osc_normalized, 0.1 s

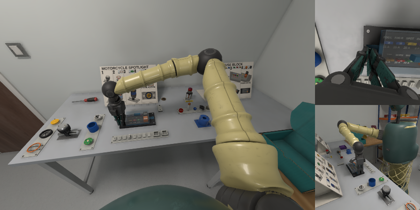R 640 31 33, 1 0 -100, -44 -90 0, 9. Base. Head -20 39. Camera 131 -30 535, 73 -27 -63, -34 -94 0

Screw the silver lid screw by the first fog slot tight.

[0.014, 0.016, 0.001, 0.000, -0.002, -0.290, 1.00, 0.000, 0.000, 0.000, 0.000, 0.000]
